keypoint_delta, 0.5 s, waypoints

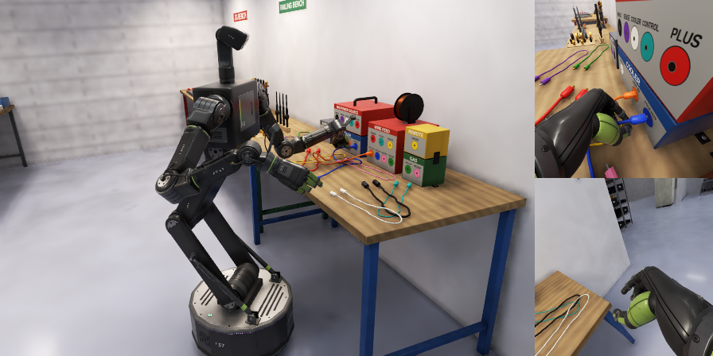R 124 438 1138, 62 61 48, 60 1 -80, 19, tips 15 23 124, 15 71 125, 6 43 74, -10 40 66, -22 39 59. L 415 602 2074, 54 82 21, 35 1 -94, 0, tips 15 -37 123, 16 -56 124, 7 -43 74, -10 -40 66, -21 -39 59. Base. Camera 1457, -2 34 94, 100 5 0

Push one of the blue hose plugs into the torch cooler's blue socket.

R499500500498500504504500496t500500500i500500500m500500499r500500499l500500500 L500500500501500496498500505t501487496i502511496m500500499r500500499l500500499
